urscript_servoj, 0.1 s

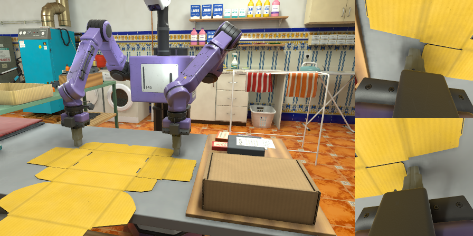R joints 137 -4 1 96 16 -47 12, 530 -220 815, 0 0 -100, 2 -100 0, 0. L joints 130 21 28 97 -32 -58 55, 523 186 816, 0 0 -100, 2 -100 0, 0. Torso joints 654. Base. Camera 1299 374 1166, -94 -22 -27, -23 97 0
servoj([2.3857, -0.0735, 0.0159, 1.6764, 0.2792, -0.8259, 0.2104]) # right
rq_move(255) # right
servoj([2.2622, 0.3686, 0.4872, 1.6960, -0.5559, -1.0172, 0.9653]) # left
rq_move(255) # left
set_torso([0.654])
set_base([0.000, 0.000, 0.0000])

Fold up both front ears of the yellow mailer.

servoj([2.3667, -0.0742, 0.0154, 1.6737, 0.2749, -0.8043, 0.2039]) # right
rq_move(254) # right
servoj([2.2420, 0.3652, 0.4869, 1.6886, -0.5708, -1.0007, 0.9655]) # left
set_base([0.000, 0.000, -0.0001])
